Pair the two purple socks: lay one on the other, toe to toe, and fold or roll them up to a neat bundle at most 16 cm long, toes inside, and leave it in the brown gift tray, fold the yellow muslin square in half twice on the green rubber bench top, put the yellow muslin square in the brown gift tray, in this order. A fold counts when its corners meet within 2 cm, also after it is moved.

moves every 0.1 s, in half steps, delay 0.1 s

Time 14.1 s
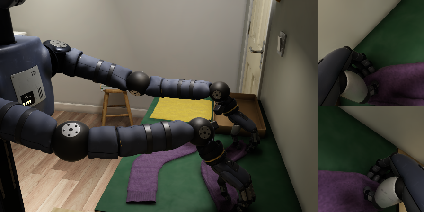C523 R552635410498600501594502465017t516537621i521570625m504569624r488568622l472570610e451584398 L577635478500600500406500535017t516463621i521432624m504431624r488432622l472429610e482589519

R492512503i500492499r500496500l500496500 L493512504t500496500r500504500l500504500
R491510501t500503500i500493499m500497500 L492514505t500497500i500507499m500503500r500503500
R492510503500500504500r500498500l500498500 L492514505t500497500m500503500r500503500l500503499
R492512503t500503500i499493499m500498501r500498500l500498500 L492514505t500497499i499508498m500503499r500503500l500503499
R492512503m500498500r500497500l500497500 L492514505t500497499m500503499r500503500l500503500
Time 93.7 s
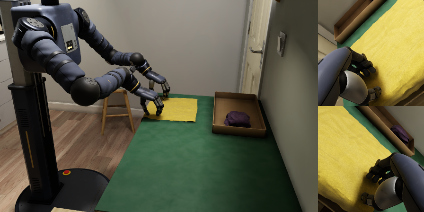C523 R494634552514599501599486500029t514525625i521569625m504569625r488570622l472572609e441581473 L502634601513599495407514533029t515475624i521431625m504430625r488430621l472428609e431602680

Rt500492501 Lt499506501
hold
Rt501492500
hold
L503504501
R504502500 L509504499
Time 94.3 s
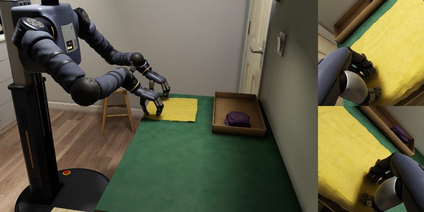C523 R494634552514599501599486501031t515524624i521569625m504569625r488570622l472572609e441581473 L502634601513599495407514533030t515475625i521431625m504430625r488430621l472428609e431602680

R511502498 L513504499t499506500
R515504498t500495501 L516504499e510496496
R515504498 L518506498t498501500e510496496
R517504496t500501501 L519506500t498497500e508498495
R517506496t500504500 L519506500t497494499e507502496
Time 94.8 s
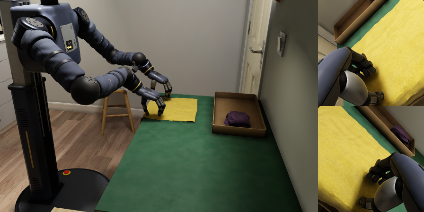C523 R496634552514599501599486501038t515516625i521569625m504569625r488570622l472572609e442581474 L505634600512599495407513533040t516485625i521431625m504430625r488430621l472428609e434601679

Rt500507500 Lt497491499e503502498
Rt500511499 Lt498490499
Rt500513499 Lt499490499
Rt500514499 Lt500491499
Rt500513498
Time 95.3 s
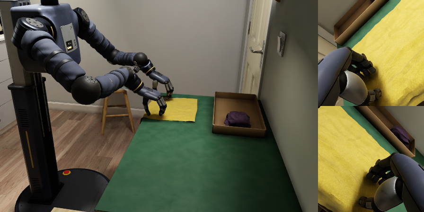C523 R497634552513599501599487501035t515519625i521569625m504569625r488570622l472572609e442580474 L507634600512599495407513533032t514477624i521431625m504430625r488430621l472428609e435601678

Rt500511498 Lt500494499
R505504497499500498500
Lt501497500
Rt500501500 Lt501500500
Lt501501500
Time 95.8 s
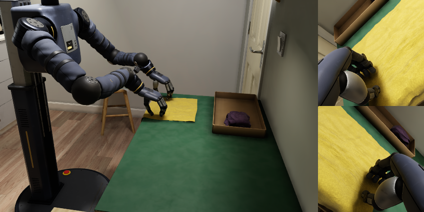C523 R498635551514599500599486501025t515529623i521569625m504569625r488570622l472572609e442581474 L507634601513599495407513533027t514472624i521431625m504430625r488430621l472428609e435601679

Rt499499500 Lt501502500
Rt499498501
Rt499497501 Lt501503501
hold
Rt499496500 Lt501503501
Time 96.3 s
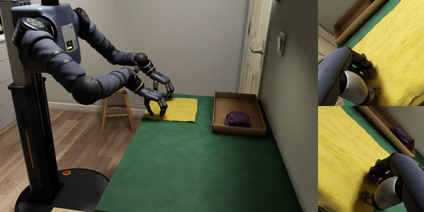C523 R498634551514599500599486501026t515528624i521569625m504569625r488570622l472572609e442580474 L507634601513599495407514534027t514473624i521431625m504430625r488430621l472428609e435601679

Lt501504501
Rt499495501 Lt502504501
Rt499495501 Lt502505501
Rt499494501
Lt501505501
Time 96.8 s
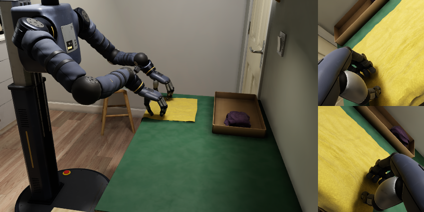C523 R498634551514599500599486501027t515527624i521569625m504569625r488570622l472572609e442580474 L507634601513599495407514534028t515474624i521431625m504430625r488430621l472428609e435601679

Rt499494501
Rt499494501 Lt501506501
Rt499493501
hold
Lt501506500
Rt499493501
R498498501 L499498498t501506500
R500480500 L502480499
R509466499t499494500 L508466497
R523472495t500502499e512478500 L521472496t499497500
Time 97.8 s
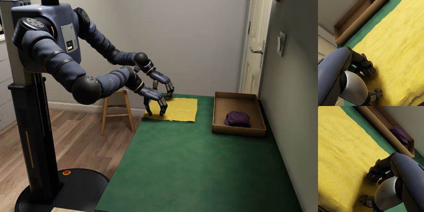C523 R498633552514599500599486501034t514520625i521569625m504569625r488570622l472572609e442580474 L507633600512599495407513534034t516480624i521431625m504430625r488430621l472428609e435601678

R536488494t501505499 L536486494t499496500
R557496492 L556494491t499496500
R575496491 L571496488499500498500
R591496487499500498500e523482521 L586496486
R601498483e527480528 L595498485
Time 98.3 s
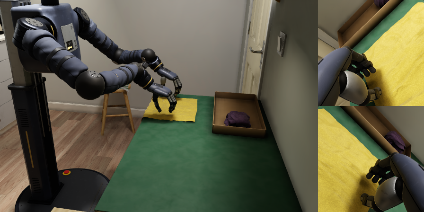C523 R511629550514599500599486501031t515524624i521569625m504569625r488570622l472572609e446576475 L519629598513599495407514534031t515476624i521431625m504430625r488430621l472428609e443599673

R605498483e528484532 L598498483
R592500484e526488533 L587500485
R553498490e515494519 L550498492501498497500
R515498498 L513498499
hold
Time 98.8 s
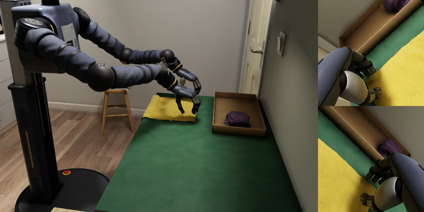C523 R534629546514599500599486501031t515524624i521570625m504569625r488570622l472572609e452572483 L541628595513599495407514533030t515476624i521431625m504430625r488430621l472428609e455596661

R497498502499500498500
L500502500
hold
R500502500 L502502499
R499502498
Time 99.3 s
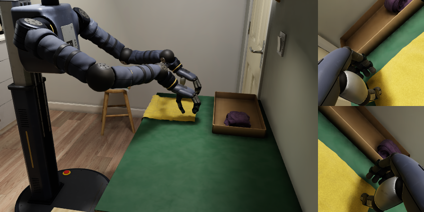C523 R534628546515599499599485501031t515524624i521570625m504569625r488570622l472572609e452572483 L541628595514599496407515533030t515476624i521431625m504430625r488430621l472428609e455596661

L500500500
hold
L500502500
hold
R497510502 L497512499498500501500
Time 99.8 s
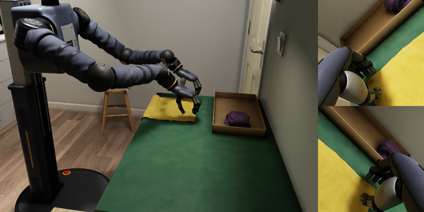C523 R534629546515599499599485501031t515524624i521570625m504569625r488570622l472572609e452572483 L541629595514599496407515533030t515476624i521431625m504430625r488430621l472428609e455596661

R493524504501500502500 L494526502
R493530504 L494530502
R497524502 L498524501501502502500
R498514501 L500516500
L500506500500500500500
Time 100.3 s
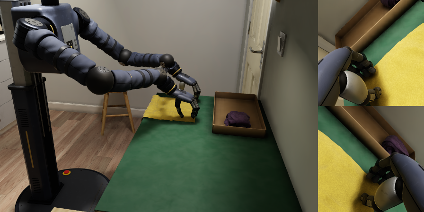C523 R533634546514599500599486501031t515524624i521570625m504569625r488570622l472572609e452575484 L540634595513599495407514534030t515476624i521431625m504430625r488430621l472428609e453598661

R500504500
hold
hold
R506502498 L506504498
R515502498t501500501 L515504498
R521504496 L519504497
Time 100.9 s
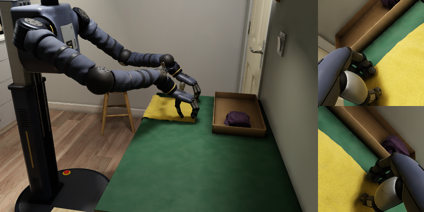C523 R533634546514599500599486501031t515523624i521570625m504569625r488570622l472572609e452575484 L541634595513599495407514533032t515477624i521431625m504430625r488430621l472428609e453598660

R521504496 L521506496
R523506495 L524506497t500497500
R523506495t500505499 L524506497t500496500
R517506496t500506499 L518506498t500495500
Lt500493499
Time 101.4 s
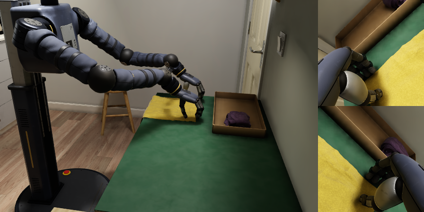C523 R538634546514599500599486501032t516522625i521570625m504569625r488570622l472572609e453575486 L546634594513599495407514533035t515480625i521431625m504430625r488430621l472428609e456596657

Rt500504499 Lt500492499
R503504498t500504499 Lt500492499
Lt500493499
hold
Rt499501500
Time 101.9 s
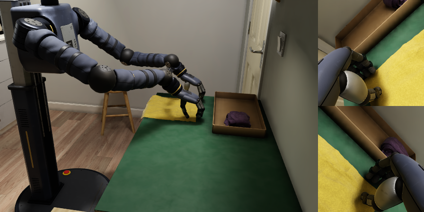C523 R539634545514599500599486501028t516526624i521570625m504569625r488570622l472572609e453575487 L546634594513599495407514533029t515475625i521431625m504430625r488430621l472428609e457596657

Lt500496499
Rt499500500
hold
Rt499499500 Lt499500500
R502504499 L503504498
R504506500 Lt499501500
R508506497t499499501 L506504498
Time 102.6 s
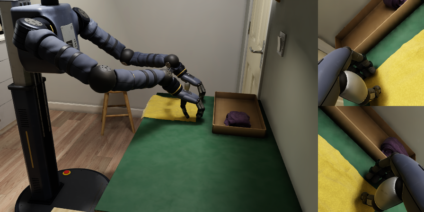C523 R539634545514599500599486501029t515526624i521570625m504569625r488570622l472572609e453575487 L547634594513599495407514533028t515473624i521431625m504430625r488430621l472428609e457596656

R511506498t499499501 L509504499t500501500
R515508498 L512504500
R520508494 L513504499
R520510494500500500500t499504499 L513504499t500499500
Rt499506499
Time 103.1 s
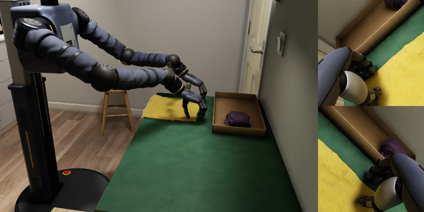C523 R541634545513599500599487501036t515519626i521570625m504569625r488570622l472572609e454574488 L548634593513599495407514533030t515476624i521431625m504430625r488430621l472428609e458596655

Rt499509498
Rt499511498
Rt499511498
Rt499509499 Lt499498500
Rt500508499
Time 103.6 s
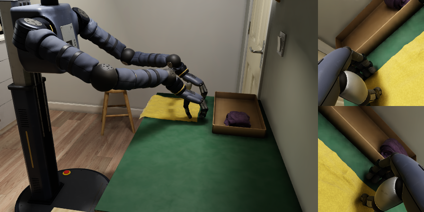C523 R542634545513599500599487501030t514524624i521570625m504569625r488570622l472572609e454574489 L549634593513599495407514533031t515477624i521431625m504430625r488430621l472428609e458596655

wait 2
Rt500503500
Rt500502500
Rt501501500 Lt500497500
R506506498t501500500 L504508500
R508506497
R512506497t501500500e503494505 L506510498t499496499
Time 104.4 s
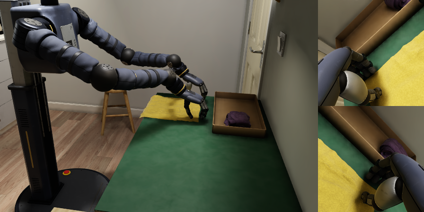C523 R542634545514599500599486501028t515527624i521570625m504569625r488570622l472572609e454575489 L549634593513599495407514533031t515477625i521431625m504430625r488430621l472428609e458595655

R513506499t500499500 L509510499
Rt500501500
Lt500495499
Lt500494499
R504508500
R504500500t499498500i500503500m500504500r500504500l500504500 L503500501t500498499i500496500m500496500r500496500l500496500
R500480500 L498480501t500499499
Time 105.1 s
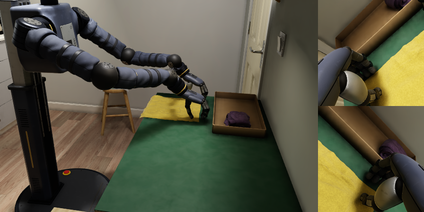C523 R544634545514599500599486501031t515524624i521570625m504569625r488570622l472572609e455573490 L549634593513599495407513533031t515476624i521431625m504430625r488430621l472428609e459595654

R488462503501500497500t499495500i500504500m500505500r500504500l500505500 L488462500499500498500t500503500i500495500m500496500r500495500l500495500
R465460505501500494500t500496500i500503500 L468460506498500494500t500505501
R442470509501500490500t500496500i500503500m500503500r500502500l500502500 L445470514496498490500t500506501i500497500m500498500r500497500l500498500e468510551
R418480512499502484500e471506450 L422480519495498484500
R398486515500502481500i500502500r500502500l500502500 L406488524493498481500t500503500m500498500l500498500
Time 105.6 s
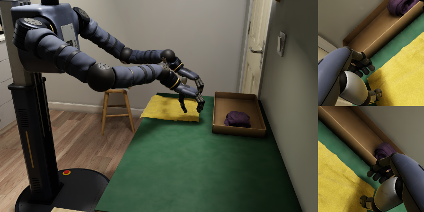C523 R535627546519598500598481501042t515518624i521575625m504576625r487575622l472578609e453572484 L541626595518598493407519532041t515480624i521425625m504425625r488424622l472422609e455596661

R388490517500500478500 L396490526493498478500t500502500
R385492516501500476500t500499500m500501500 L393492525492500477500i500499500r500499500
R388494517500502474500e461538475 L395494524492500477500
R393500518498502475500e467536485 L399500524492500477500
R405508518499500477500e469540496 L409506520492500477500
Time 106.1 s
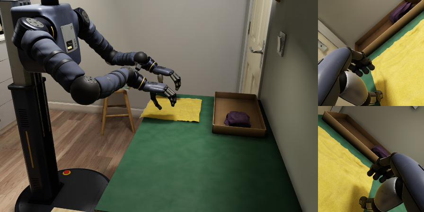C523 R506623550541591500591459499045t514517624i521577625m504577625r487577622l472579609e442580473 L514624602539591487413541529045t515483624i521423625m504423625r487423621l472421609e432602679

R414516517499500477500e468544502 L417514515492500477500
R421524514499500477500e469546508 L422524512493500478500
R426532514499500477500e470548512 L425532509493500478500
R430540513499500477500e469550518 L429538507492500477500
R442536513499500479500e473542517 L441536504493500481500
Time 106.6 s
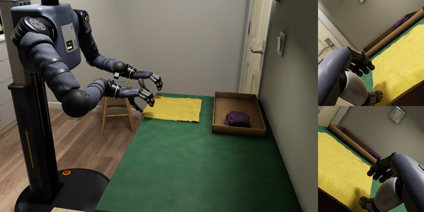C523 R485629554560580500580440499045t514517624i521577625m504577625r487577622l472579609e433592473 L493628605557580481424560525045t515483625i521423625m504423625r487423621l472421609e402606686

R469520508500500488500 L466524503496500490500
hold
hold
hold
hold
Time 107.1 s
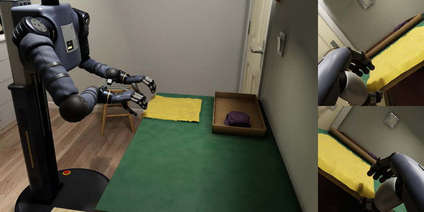C523 R480632555566575500575434499045t514517624i521577625m504577625r487577622l472579609e429597476 L488632605562575479429566524045t515483625i521423625m504423625r487423621l472421609e387609682

hold
R498496501 L498498501
L498496501
hold
R499500498
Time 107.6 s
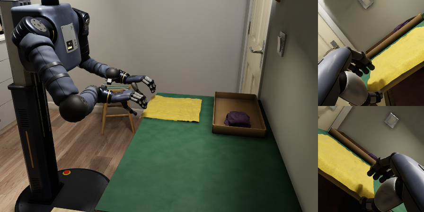C523 R479632556566575500575434499045t514517624i521577625m504577625r487577622l472579609e430597476 L487632606562575479429566524045t515483625i521423625m504423625r487423621l472421609e387609682

hold
Rm500499500 L500502500i500501500r500501500
R502516499 L503518501
R503538501 L504538500
R511540498 L511538498
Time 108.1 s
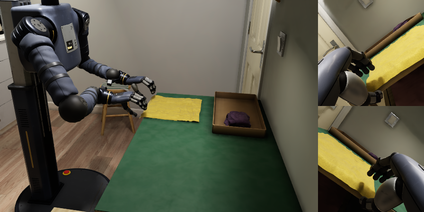C523 R479634555566575500575434499045t514517624i521577625m504576625r487577622l472579609e429598476 L488634606562575479429566524044t515483624i521424625m504423625r488423622l472421609e386609682

R521524496 L521524496
R530508495e512490500 L530508495
R533500496t501502500i500498500m500498500r500498500l500499500e515486498 L530500495t500498500i500502500m500502500r500502500l501503500
R521496496t501503500m500499500r500497500l500497500 L521496499t500496500m500501500
R506492498t500501500i500499500m500499500r500498500l500499500 L507494500t500499500i500501500m500501500l500502500
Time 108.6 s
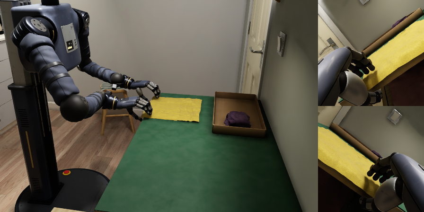C523 R486638554566575500575434499043t515518624i521576625m504575625r487576622l472579609e430597477 L494639605562575479429566524042t515482625i521425625m504424625r488424622l472422609e389612678

R496490500t500501500i500499500r500496500l500495500 L497490499t500498500i500501500m500501500r500504500l500504500
R494490499t500505499i500497499m500498499r500494500l500494500 L494490502t500494499i500503500m500503500r500506500l500506500
R494492499t500505500i500495500m500495500r500495500l500496500 L495490503t500495500i500505500m500505500r500504500
R496492500t500504500r500495500l500495500 L497490502t500496500i500505500m500505500r500505500l500504500
R496490500t500503500i500496500m500496500r500496500l500496500 L496490500t500497500i500505500m500505500r500504500l500503500
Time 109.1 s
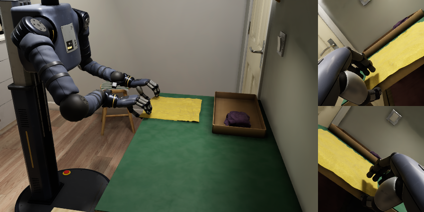C523 R485636554566575500575434499034t515523624i521571625m504572625r487569622l472572609e430597476 L493636605562575479429566524032t515476624i521430625m504429625r488430622l473429609e390612679

R494490499t500504500i500495500m500495500r500496500l500495500 L494492502t500496500i500505500m500505500r500505500l500504500
R494492499i500495500m500495500r500496500l501496500 L494492502t500496500i500505500m500505500r500504500l500504500
R496494500t500504500i500496500m500495500r500496500l501495500 Lt500496500i500505500m500505500r500504500l500505500
R498496501t500504500i500495500m500495500r500496500l500496500 L498496501t500496500i500505500m500505500r500504500l500504500
R497498499t500505500i500495500m500495500r500496500l500495500 L498496501t500496500i500505500m500505500r500505500l500505500e503496505
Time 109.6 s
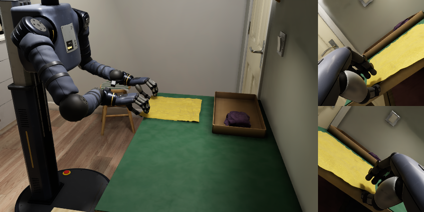C523 R484634554566575500575434499021t515528624i521565625m504564625r488562622l473564609e430596475 L492634605562575479429566524019t515471624i521437625m504436625r488437622l472436609e390611680

Ri500495500m500495500r500496500l500496500 L498498501t500496500i500505500m500505500r500504500l500504500e503496505
R497500499t500504500i500495500m500495500r500495500l500495500 L498500501t500496500i500505500m500505500r500504500l500505500e499498503
R497502499t500504500i500495500m500495500r500494500l500495500 L498502501t500496500i500506500m500506500r500505500l500505500e497500499
Rt500504500i500495500m500495500r500494500l500495500 L498502501t500496500i500506500m500506500r500505500l500505500e497500499
R497502499t499504500i500494500m500495500r500494500l500494500 L498502501t500496500i500506500m500506500r500505500l500505500e497500499
